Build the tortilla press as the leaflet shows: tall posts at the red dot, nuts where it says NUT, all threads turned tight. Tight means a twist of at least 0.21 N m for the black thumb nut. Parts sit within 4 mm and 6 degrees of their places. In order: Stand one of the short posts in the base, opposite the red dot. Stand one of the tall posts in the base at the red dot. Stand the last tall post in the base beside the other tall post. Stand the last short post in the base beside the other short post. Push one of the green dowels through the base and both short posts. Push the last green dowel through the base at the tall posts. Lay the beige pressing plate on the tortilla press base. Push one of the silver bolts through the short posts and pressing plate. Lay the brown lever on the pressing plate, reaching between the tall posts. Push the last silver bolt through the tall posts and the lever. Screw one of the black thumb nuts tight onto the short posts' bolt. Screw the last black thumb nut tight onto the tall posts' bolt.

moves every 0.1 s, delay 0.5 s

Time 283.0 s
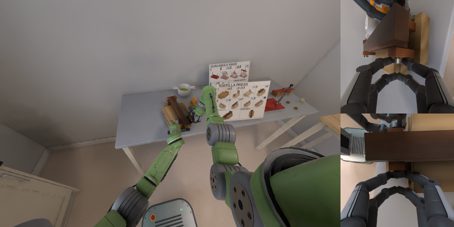C547 R538669385471595490467500594018t518484646i518518645m482504642r482494641e549604314 L507668375504554584518582446016t518516645i518483645m482495641r482505641e463631257

R499498498502500501500t500501500i500499500m500499500r500501500 L500499499499500500500t500500499i500501500m500501500r500499500
R500498498506500502500t500500499i500501500m500501500r500499500 L499498499495500498500t500501500i500499500m500499500r500501500
R500498497512500504500t500499500i500501500r500499500 L499498499489500496500t500501499i500499499m500499499r500501499
R500499496521500508500t500499499i500502499m500502499r500498499 L499498500480499493500t500501499i500498499m500498499r500502499
R500500495529500511500t500498500i500502500m500503500r500497500 L499497500472499490500t500503500i500497500m500497500r500503500
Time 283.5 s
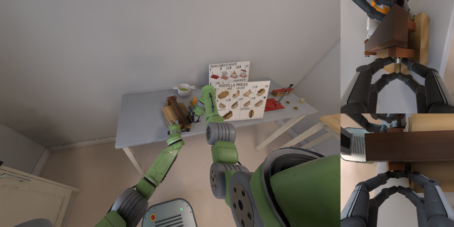C547 R538668386471595490467500594020t518483646i518519646m482505643r482493643e549604315 L507668375503553585518583447018t518517647i518483646m482494643r482506643e463632257

R500501495535500513500t500494500i500506500m500513502r500489502 L499497501467500488500t500506500i500495500m500489502r500511502
R500502496540500514500m500515503r500487503 L498498502463501487500t500506500i500496500m500488503r500512503
R501503496540500514500t500497500i500503500m500513503r500488503 L498497503462501487500i500497500m500489503r500511503
R502503496533501511500i500499500m500508502r500492502 L498497502469500489500t500500501m500493502r500507502
R501502498522501508500i500499500 L498498501479500493500t500498500m500496501r500504501
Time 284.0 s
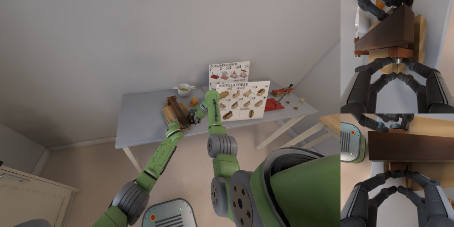C547 R538668386463592512468476591025t518480646i518521646m482507643r482491643e550611305 L507668375507569572525568431023t518520646i518481646m482492642r482508642e464628261

R500501498511501504500m500503501r500497501 L498499499489500496500i500500501m500497501r500503501
Lt500499500
hold
hold
Rt500504500i500496500m500496500r500504500 L500499497501500501500t500497500i500504500m500504500r500496500
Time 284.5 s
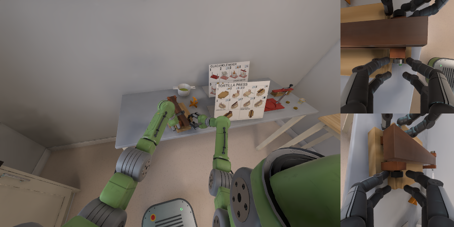C547 R538668386447559561479421558034t518475646i518526647m482523646r482477646e549632275 L507668375525594522533513406033t518525647i518477646m482479646r482521646e466607287

R500500499498499499500t500505500i500495500m500495500r500505500 L500500497503500501500t500495500i500506500m500505500r500495500
R499499500492499497500m500495500r500505500 L500500497508500503500t500495500m500505500
R499498500484499495500t500505500i500495500m500495500r500505500 L500500497515500505500t500495500i500506500m500505500r500495500
R498497500472500491500t500503499i500494498m500494498r500506498 L501500496526500509500t500499500i500502500m500502500r500499500
R498497501463500487500t500516494i500476490m500477490r500523490 L500501495535500512500t500485494i500522490m500521491r500479491
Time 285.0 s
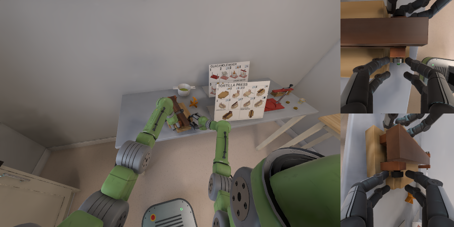C547 R538668386446554565482417553034t518475646i518525646m482525647r482475647e549634272 L507668375527595516533507406031t518524647i518477647m482477647r482523647e466603292

R499497502460500485500t500526487i500461479m500464479r500536479 L500501495538500513500t500474486i500539477m500536479r500464479
R499497502461500486500t500528485i500460477m500466479r500533479 L500501497536500513500t500472484i500542473m500536476r500464476
R499497502467500488500i500461478m500475485r500525485 L500499497531500511500t500481490i500535480m500519489r500481489
R499497501474500491500t500525488i500465482m500479489r500521489 L501499497525501508500t500482492i500532483m500517491r500483491
R500497499484500494500t501523489i500467484m500481490r500519491 L501498497517501505500
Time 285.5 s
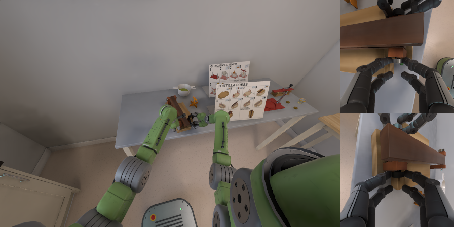C547 R538668386451575544474439575023t518481646i518520646m482517646r482483646e550629280 L507668375517589543531536412021t518518647i518482647m482483647r482517646e466612280

Rt501522490i500469485m500483491r500517491e498493516 L500498496t500481491i500534481m500519489r500481490e498514493
R500498498499500499500t501520491i500471487m500485492r500515492 Le499510498
Rt500518493i500474489m500487494r500512494 L500498497501500500500t500481491i500532482m500518490r500483490
Rt500516494i500476490m500489495r500510495 Lt500484493i500529485m500514492r500486492
Rt500514495i500478492m500491496r500509496 Lt500485493i500527486m500513493r500487493
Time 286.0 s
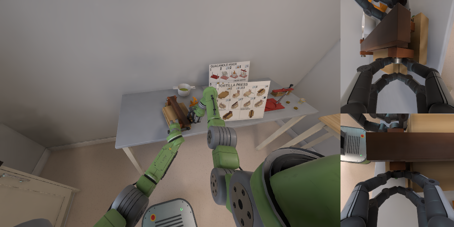C547 R538668385469595492467497594019t518483646i518518646m482505641r482495641e550606311 L507668375503556582519581444016t518515645i518483647m482495642r482505641e464629258

Rt500507497i500489497m500495498r500504498 Lt500493497i500514495m500507497r500493497
R499498498501500501500t500500499i500499500m500499500r500501500 L500498497499500499500t500499500i500501500m500501500r500499500
R499499498506500502500t500499500i500501500m500501500r500499500 L500498497495500498500t500501500i500499500m500499500r500501500
R500499497513500504500t500499500i500501500m500501500r500499500 L499498498489500496500t500501500i500499500m500499500r500501500
R500500496521501508500t500499499i500502499m500502499r500498499e503535459 L499497500480500493500t500502499i500499499m500498499r500502499
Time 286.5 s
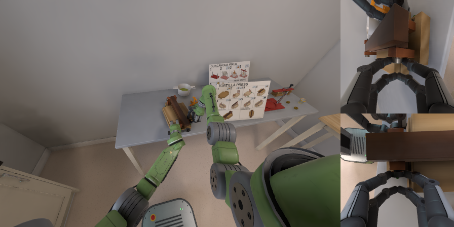C547 R539668385470595490467500594020t519483646i518519646m482506642r482495642e549603314 L507668375503553585518583447016t518516645i518483647m482495642r482505642e463633257

R500501495529500511500t500497499i500503499m500503499r500497499e504545446 L499497501472500490500t500503500i500498500m500497500r500503500
R500502495536500513500t500494500i500506499m500512502r500488502 L499497502466500488500t500506500i500495499m500490502r500510502
R500501496540500514500t500495501i500505500m500514503r500486504 L499498503462501487500t500506501m500488504r500512504
R500501497540500514500m500513504r500487504 L498497503463501487500t500503501i500498500m500489504r500512504
R501501497533500511500i500500501m500508502r500492502 L498497502470500489500m500492503
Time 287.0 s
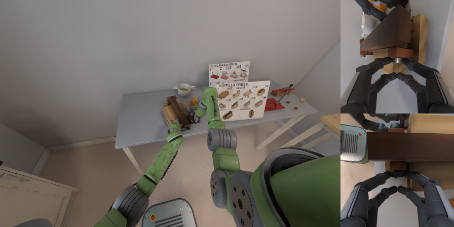C547 R539668386466594502467486593025t518481646i518521647m482507643r482493643e550607309 L507668375505562578521576439022t518518646i518480647m482493642r482507642e464631258

R501501498523501508500i500498500 L498498500479500492500r500505501
R500500498i500498500m500503500 L498498499489500496500m500497500
R500500498504500502500r500498500
Lm500499500
hold
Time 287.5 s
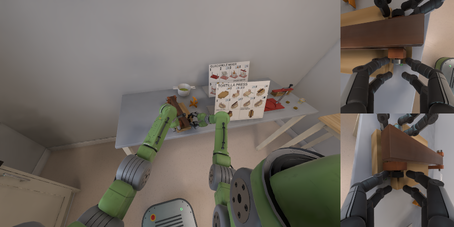C547 R538668386446561558478423561036t518475646i518527646m482522646r482478646e550632275 L507668375523594526532518407032t518524647i518476647m482480646r482521646e466609286

Rt500504500i500497500m500497500r500503500 Lt500496500i500505499m500503500r500497500
R498500499499500499500t500505500i500496500 L499500499501500500500t500495500i500506499m500505500r500495500
R498500499496500498500i500496500m500496500 L499500498503499501500t500495500i500506500m500505500
R498499499490500497500t500505500i500496500m500496500r500504500 L500500498509499503500t500495500i500505500m500505500r500495500
R498497500482500494500t500504500i500495500 L500500497517500506500t500495500i500499500m500505500r500495500
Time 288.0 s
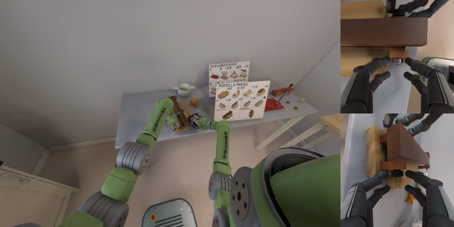C547 R539668386444553564482417552034t518475646i518525646m482525646r482475646e549635272 L507668375527595517533507406031t518524647i518477647m482477646r482523646e466604291

R498497501470500489500i500501500m500496501r500504501 L501501496528500510500t500489495i500516493m500515494r500485494
R498497502462500486500t500499500i500501500r500504501 L501501496536500512500t500477488i500533482m500531483r500469483
R499497502460500485500t500508497i500487496m500490497r500510497 L500500496537500513500t500473485i500541475m500536477r500465477
R499497503462500486500t500519492i500470487m500476488r500524488 L500499497536500512500t500477488i500538478m500523486r500478486
R499496502469500488500t500527486i500462480m500467480r500533480 L501499497531500510500t500478490i500537480m500521488r500479489
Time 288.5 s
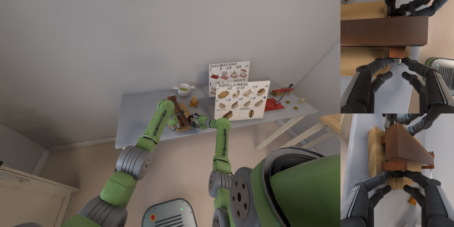C547 R538668386446561558479423561024t518481646i518521646m482521646r482479646e549633274 L507668375523594525533517407021t518519647i518482647m482482647r482518646e466607288

R499496500476500491500t500526487i500468484m500478487r500522487 L501498496524501508500t501479490i500533482m500520489r500481490
R499496498486500494500t500524489i500471487m500485492r500515492 L501498496514501505500t501480491i500532483m500518490r500482490
R500496498t500523490i500473488m500487494r500513494 Lt500481491i500531484m500517491r500483491
Rt500522491i500474489m500488495r500512495 L500497496502500500500t500482492i500529485m500516492r500484492
Rt500520491i500474489m500489495r500511495 Lt500483493i500528486m500515493r500485493
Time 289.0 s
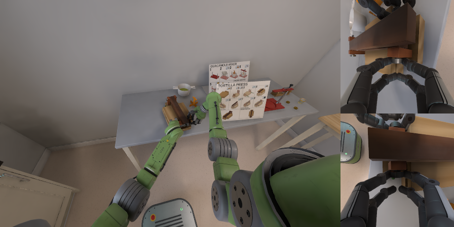C547 R538669386464593506467482593020t518482647i518518645m482506641r482494641e550614302 L507668375506566574523572434015t518514645i518484646m482495641r482505641e464626263

Rt500518492i500476490m500491496r500509496 L501498497t500485494i500526488m500513494r500487494
Rt500516493i500479492m500494497r500506497 Lt500486495i500524489m500511495r500490495
Rt500515495i500481494m500496499r500504499 Lt500488495i500522491m500509496r500492496
Rt500514495i500483494m500497499r500503499 Lt500491497i500517493m500504498r500496498
R500497498t500513495i500484494m500498499r500502499 Lt500492497i500516494m500503499r500497499
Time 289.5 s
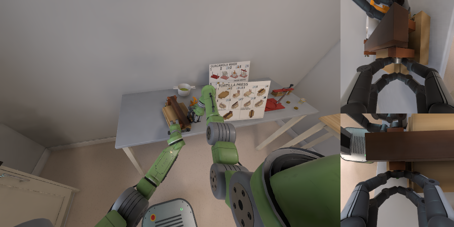C547 R538668385471595490467500594020t518483646i518519646m482506641r482495641e549603314 L507668375502553585518583447016t518515645i518483646m482495642r482505642e463632257

Rt500510496i500487496m500501500r500499500 Lt500493497i500515494m500502499r500498499
Rt500508497i500490497m500503501r500496501 Lt500493497i500514494m500501499r500499499
Rt501507497i500492498m500505502r500495502 Lt500494498i500513495m500501500r500499500
Li500514495
Rt500504499i500495499m500501501r500499501 Lt500496499i500508497r500499500
R500498498501500501500t499501500i500499500m500498499r500502499 Lt500499500i500501500m500501500r500499500
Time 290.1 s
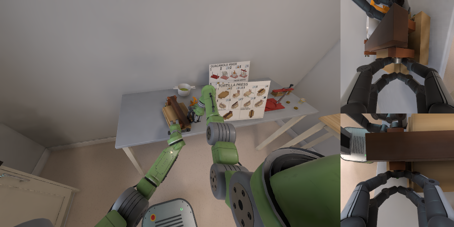C547 R539668385471595490467500594021t518483647i518519646m482506642r482494642e549603314 L507668375502553585518583447017t518516646i518483647m482494643r482506643e463632257

R500498498504500502500t499499500i500501500 L500498498497500498500t500501500i500499500m500499500r500501500
R500499497510500504500t500499500m500499499r500501499 L500497498490500496500i500499500r500502500
R500500496518500506500t500498500i500502500m500502500r500498500 L499497499483500493500t500502499i500498499m500498499r500502499
R500500495527500510500t500498500i500502500m500503500r500497500 L499498501475500491500t500502499i500498499m500497499r500503499
R500500495534500512500t500494499i500506499m500510501r500490501 L499497502468500489500t500506499i500495499m500490501r500509501
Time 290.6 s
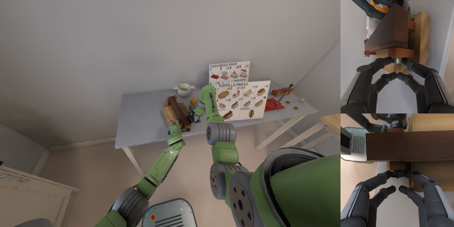C547 R539668385471595490467500594022t519482647i518520647m482511644r482489644e549603314 L507668375502553585518583447018t518516646i518483647m482493644r482507643e463632257

R500501496538500514500t500495499m500511502r500489502 L499497502463500487500t500507500i500496500m500488503r500511503
R500502496541500515500m500511503r500489503 L498497502461500486500t501506500m500489503r500511503
R501502497535500512500t500499500i500500501m500508503r500493503 L498497502467501488500t501501500i500499500m500492502r500508502
R501502497526501509500i500498500r500495502 L498497502476500491500r500505501
R500500498514501505500 L498499500487500495500t500498501r500503501
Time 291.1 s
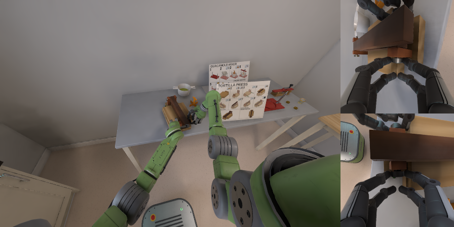C547 R539668386462592514468473591027t518479647i518523647m482510643r482489643e550614300 L507668375507571570525567430023t518519646i518480647m482491643r482509643e465626263

R500500498506500502500 L498498498495500498500
Rm500501500
R499500498 Lm500499501
Rt500502500i500498500m500498500r500502500 Lt500497500i500502500m500501501r500498500
R498500499499500500500t500505500i500495500m500495500r500505500 L500500499501500500500t500494499i500505500m500504500r500496500
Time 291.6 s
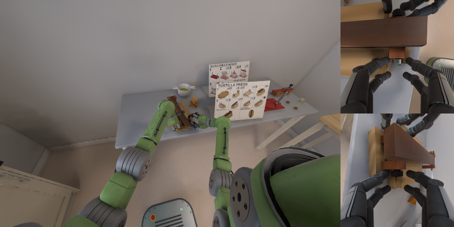C547 R538667386446557561480420557036t518474647i518527647m482524646r482477646e549632273 L507668375525594521533512406033t519525646i518476647m482478646r482522646e466606289

R498500500497500500500 L500500499502500501500t500494500m500505500r500496500
R498499500492500498500t500505500i500495500m500495500r500505500 L500500498507500503500t500495500i500505500m500505500r500496500
R498498500485500495500t500505500i500495500m500495500r500505500 L500500497514500505500t500501500i500505500m500505500r500496500
R498498500474500491500t500504499i500495499m500495499r500505499 L500501496525500508500t500500499m500504500r500496500
R498497501463500487500t501516493i500477490m500478490r500522490 L500501496534500512500t500488495i500516494m500515494r500486495
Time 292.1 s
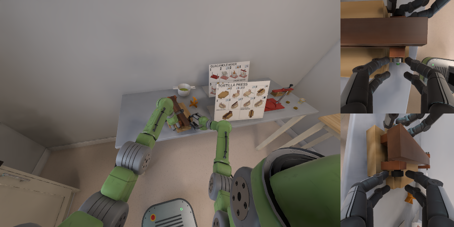C547 R539668386445553564481417552034t518475647i518525646m482525647r482476647e549634272 L507668375527595517533507406031t519523647i518476647m482477647r482523646e466604291

R499497502460500485500t501521490i500468484m500471484r500529484 L500501496537500513500t500475489i500531484m500529484r500471485
R499497503461500485500t500516493i500474488m500480490r500520490 L501501497537500513500t500468483i500542472m500538474r500462475
R499497502466500488500i500476490m500489495r500511495 L501499497533500511500t500473486i500540474m500526483r500474483
R499497501473500490500 L501499497526500508500t500476488i500537479m500522487r500478487
R500497499483500493500t500517493i500475490r500512495 L501498497517500505500t500479490i500533482m500518490r500481490
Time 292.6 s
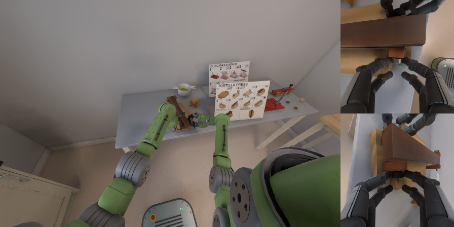C547 R538668386449569550476432569023t518481647i518521647m482517647r482483647e550628279 L507668375520591536532528410022t519520647i518482647m482484647r482517646e466612281

Re498495517 L501498496509500503500t500481491i500531484m500516492r500483491
Rt501516493i500476490r500511495e500505505 Lt500482493i500529486m500514493r500485493
R500498498500500500500i500477490m500490495r500510495 Lt500484493i500527487m500513494r500487493
Rt500514494i500479492m500491496r500508496 Lt500485494i500526488m500512495r500488495
Ri500480492m500492496 L500498498t500487495i500523490m500509496r500491496
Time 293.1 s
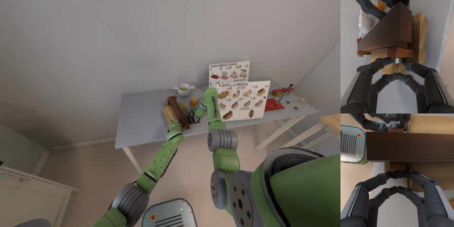C547 R538668385468595496467493594020t518482646i518518645m482506641r482494641e550605311 L507668375504559580521578441015t519514645i518483646m482496641r482506641e464629259

Rt500513494r500507496 Lt500489496i500520492m500506498r500494498
R500498498501500500500t500507497i500490496m500496498r500504498 L500498498500501499500t500494498i500510497m500503499r500497499
R500498498502500501500t501500500i500499500m500499500r500501500 L500498498499501499500t500499500i500500501m500500499r500499500
R500498498505500502500t500499500i500501500m500501500r500499500 L500498498495500498500t500500499i500499500m500499500r500500499
R500499497511500504500t500499500i500501500m500502500r500499500 L500497499489499496500t500501499i500499499m500499499r500501499
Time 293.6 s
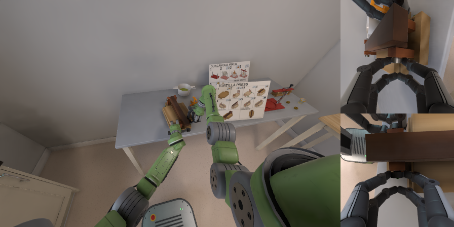C547 R539668385471595489467501594020t519482646i518519646m482506642r482495642e549603315 L507668375502553585518583448016t518514646i518483647m482495642r482506642e464631257

R500500497520500507500t500498500i500502500m500502500r500498500 L499497500482500493500t500502499i500499499m500498500r500502499
R500500496529500511500t500498500i500502500m500503500r500498500 L499497500473500490500t500502500i500498500m500498500r500503500
R500500495535500513500t500494500i500506500m500511502r500488502 L499497501467500488500t501506500i500494499m500489502r500510502
R500501495540500515500m500513503r500486503 L499497502463500487500t501507500i500496499m500488503r500512503
R500502496541500515500t500497500m500512503r500487503 L499497503462500486500t501508500m500488503r500511503
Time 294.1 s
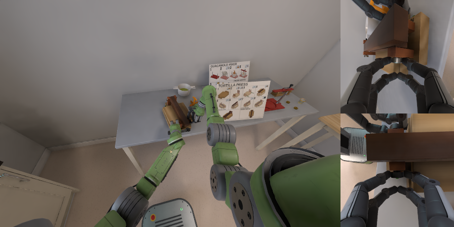C547 R539668385469595492467497594023t519481646i518520646m482507642r482493642e550605313 L507668375503555583519581445020t518516647i518481648m482493643r482507643e464630258

R501502497533501512500i500501500m500508502r500491502 L498497502469500488500t500503500m500492502r500507502
R501501498523501508500i500498500 L497498501478500492500t500499500r500504501
R500500499513501504500i500498500m500503501r500497501 L498499499488500496500i500501500m500497501
Lr500502501
hold
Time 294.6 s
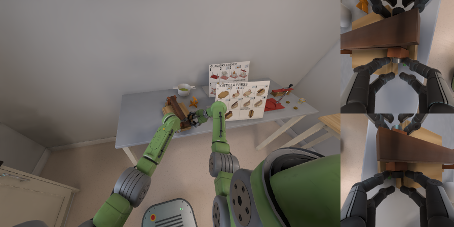C547 R538668386452579539472444578034t519475646i518525646m482516644r482484644e551625286 L508668376515586548531542415030t519522646i518477647m482485644r482515644e466616275

hold
L499500499
hold
R499501500
R498501500
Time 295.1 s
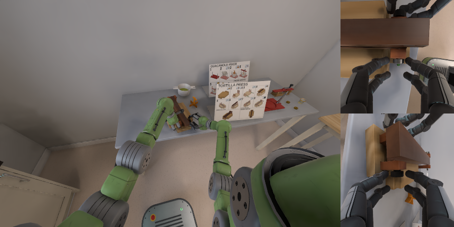C547 R538668386445553564482417553034t519475646i518525646m482524646r482475646e549634271 L508668375527595517534507406031t519524646i518476646m482477646r482523646e466603291

hold
hold
hold
R500498498499499500500t500504500i500496500m500496500r500504500 L499499497501501500500t500497500i500504500m500504500r500495500
R501497498498499499500 L499498497503501501500t500496500
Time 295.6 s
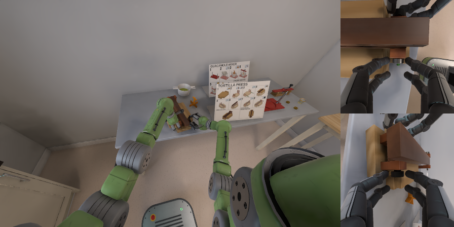C547 R538668386445553564482417553034t519475646i518525646m482524646r482475646e549634272 L507668375527595517534507406031t519524646i518477646m482477646r482524647e466603291

R500497499492500497500t500504500i500496500m500496500r500505500 L499499497508500503500i500504500m500505500r500495500
R499497500484500494500t500504500i500496500m500496500r500505500 L500499497515500505500t500496500i500504500m500505500r500495499
R498496501473499490500t500504500i500501500m500496500r500505500 L500501496525500509500t500496500i500504500m500504500r500496500
R498497502463500487500t500501500i500499500m500499500r500501500 L500501496534500512500i500499500m500503500
R499496502460500485500t500509497i500485495m500486495r500514495 L500501496537500513500t500494498i500511496m500510496r500490496
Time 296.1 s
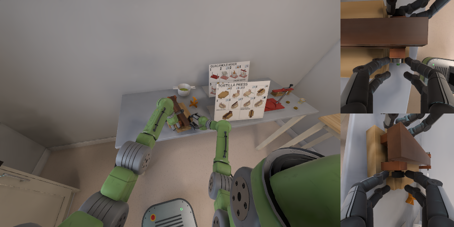C547 R538668386444554563481418554031t519477646i518523646m482523646r482477646e549634272 L507668375526595517533508406028t519522646i518478646m482478646r482522647e466603291

R499496502462500485500t500520490i500467485m500471485r500529485 L500501497536500512500t500479490i500533483m500531483r500469483
R499497502467500488500t500530483i500457474m500461474r500539474 L501500498531500511500t500474486i500541476m500537477r500463477
R499498501474500490500t500528484i500461477m500473482r500527482 L501501498525500509500i500539477m500527482r500473482
R499497500484500494500t500527486i500462479m500476486r500524486 L501500498517501505500i500538478m500525484r500475484
R499497499493500497500t500525488i500463480m500478488r500522488 L500499497508501502500t500476488i500537480m500524486r500476486
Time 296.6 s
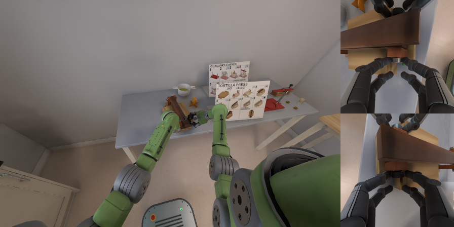C547 R538668386455583532471452583025t519481646i518522647m482518646r482482646e551624287 L507668375513583554529549418022t519518646i518480647m482484646r482516647e466616274

Li500536480
Rt500524489 Lr500477486
Rt500523490i500465482m500479489r500521488e499509499 Lt499477489m500523486r500477486e501509501
Rt500522490i500467483m500481489r500519489 Li500535482m500522487r500478487
Rt500515494i500476490m500487493r500513493 Lt500484494i500525489m500516492r500484492
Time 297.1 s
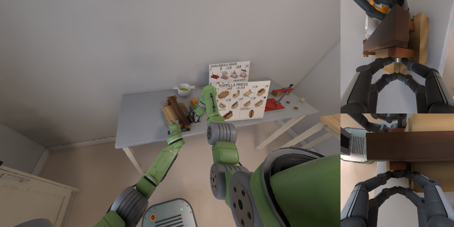C547 R539668385470595489466500594019t519484645i518519646m482505641r482495641e550603314 L507668375503554584518582446017t519516645i518483646m482495642r482505642e463630257

R499498499501500500500t500505498i500493498m500496498r500504498 Lt500495498i500508498m500505498r500495498
R499498498504500501500t500499500i500501500m500501500r500499500 L499499499497500499500t501500500i500499500m500499500r500501500
R500499498509501504500i500501500 L499499499491500497500t500501500i500499500
R500500497516501506500t500498500i500501500m500501500r500499500 L499498500485500495500t500501499i500498499m500499499r500501499
R500500496525500509500t500498500i500502500m500502500r500498500 L499498501477500492500t500502499i500498499m500498499r500502499
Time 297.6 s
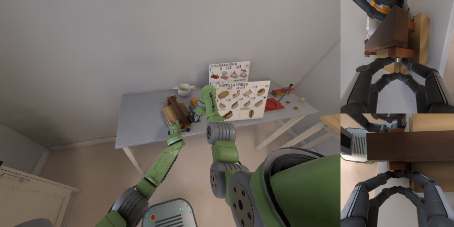C547 R539668385471595489466501594020t519483646i518519646m482505642r482495642e549603315 L507668375503553585518583447017t518516645i518483646m482495642r482505642e463632257

R500500495533500512500t500495500i500505500m500509501r500492501 L499497501470500489500t500505500i500496500m500492501r500508501
R501501495538500514500t500494500i500505500m500513503r500487503 L499497501464500487500t500507501m500488503r500512503
R501502496542500515500t500496500i500503500m500513503r500486503 L499497502461500486500t500506501m500488504r500512504
R501502497537500513500t500499501i500501500m500510503r500489503 L498497502465500488500t500502501m500491503r500509503
R501502497528501509500i500499500m500506502 L498497502474500491500t500499500m500494501
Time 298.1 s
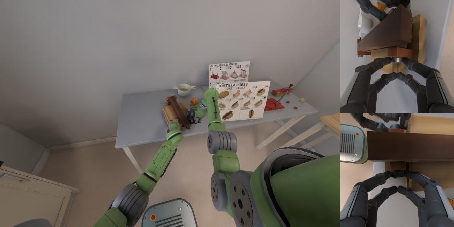C547 R539668386465593506467482593025t519480646i518521646m482507642r482493642e550609308 L507668375506566575522573435022t519519646i518480646m482493643r482507643e464629260

R501500498516501505500m500504501 L498498500485500494500t500498500r500503500
R500500498507500503500r500498501 Lm500498500r500502500
hold
L500499498500500500500
hold
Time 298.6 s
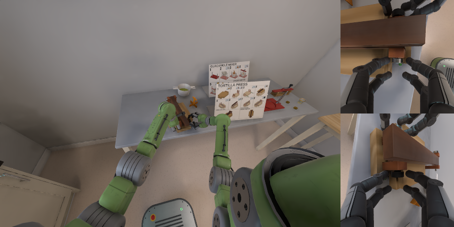C547 R538667386446561558478423561035t519475646i518526647m482522646r482478646e550631277 L507668375524594525533517407033t519525646i518477646m482480646r482521646e466610284

hold
hold
hold
hold
R499498498 L498499499
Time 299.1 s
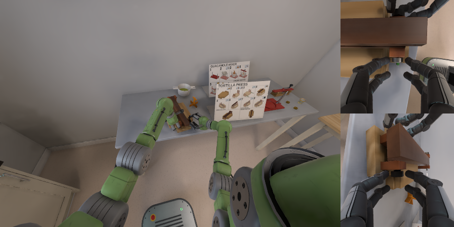C547 R539667386444553564482417553033t519475647i518525646m482525646r482475647e549634272 L507668375527595517533507406031t519523646i518477646m482477646r482523646e466605291

hold
hold
R499500500499500499500t500502500i500499500m500499500r500502500 L500499498i500501500
R498500500497500499500t500506500i500495500m500496500r500506500 L501499498502500501500t500496500i500504500m500504500r500496500
R498499500492500497500 L501500498508500503500
R498498500485500494500t500506500i500495500m500496500r500506500 L500500497515500505500t500496500i500504500
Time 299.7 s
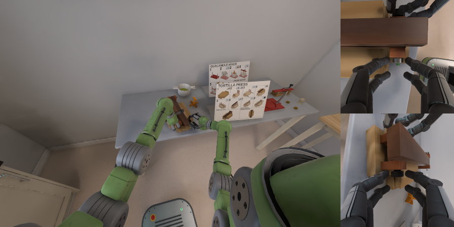C547 R539668386444553564482417553033t519475647i518525646m482525646r482475647e549634272 L507668375527595517533507406031t519523646i518477646m482477646r482523646e466604291

R499496501473500490500i500501500m500496500r500504500 L500501496526500509500t500501500i500504500m500504500r500496500
R498497501462500487500t500501500i500501500m500496500 L500501496535500512500t500501500i500504500r500496500
R499497502460500485500t500507497i500489496m500491497r500510496 L501501496537500513500i500504500m500504500
R499497503462500485500t500520491i500471488m500475489r500526487 L500501497536500513500t500484495i500521491m500520492r500480492
R499497503467500487500t500527486i500461480m500467481r500535479 L501501498531500511500t500469484i500541474m500539476r500462476
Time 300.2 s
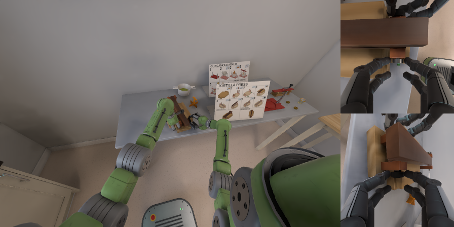C547 R538668386445557561480420557026t519480647i518522647m482522646r482479647e549633274 L508668375525594521533512406026t519521646i518479646m482479646r482521646e466606288

R499497502474500490500t500524488i500467484m500477487r500523487 L500502498525500509500t500461478i500548464m500542468r500458468
R499498501484500494500t500521491i500470487m500485493r500515493 L500502501517500505500t499465482i500544470m500528480r500471480
R500499500493500497500t500517493i500474490m500489496r500510496 Lt500476488i500536477m500526483r500474483
Rt500515494i500477491m500492497r500508497 L499505502502499501500
R499499499t500512495i500479493m500494498r500505498 Lt499481491i500536478m500524485r500475485
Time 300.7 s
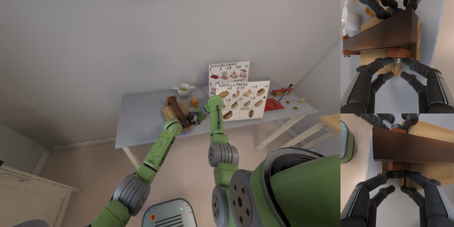C547 R538668386462591514468473591021t519483646i518520646m482511643r482491643e550614301 L507668376508572569525565429024t519522647i518482647m482487645r482513645e465625265

Rt499508497i500484495m500499500r500501500 Lr500476485
Rt499506498i500487496m500501501r500499501 Lt499482491i500534479m500523486r500477486
Rt500503499i500493498m500501500 Lt500491496i500518492m500512494r500488494
R499500499502500501500t501500500i500499500m500499499r500501499 L499504501498500501500t501500500i500500501m500501500r500499500
R500500499507500503500t500499500i500501500m500500499r500500499 L498504501494500499500t500501500i500499500m500499500r500501500
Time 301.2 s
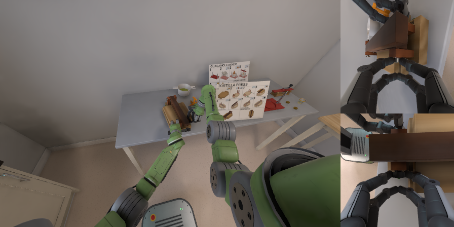C547 R539668386471595489467501594020t519485646i518521646m482507642r482496642e549602316 L508667375504553585519583447008t519510642i518486645m482495641r482505641e463631257

R500500498513499505500t500499500i500501500r500499500 L498503502488499497500t500502500i500499500m500499500r500501500
R500500497521499507500t500498500i500502500m500502500r500498500 L498502503479499494500t500503500i500499499m500499499r500501499
R500500497530500511500t500497499i500502499m500503500r500497500 L498502503471500491500t500504501i500498500m500498500r500502500
R500501496536500513500t500493500i500506499m500511502r500487502 L498502503465500488500t500505501i500498500m500497500r500503500
R500501496540500515500m500512503r500485503 L498501502461500487500t500505501
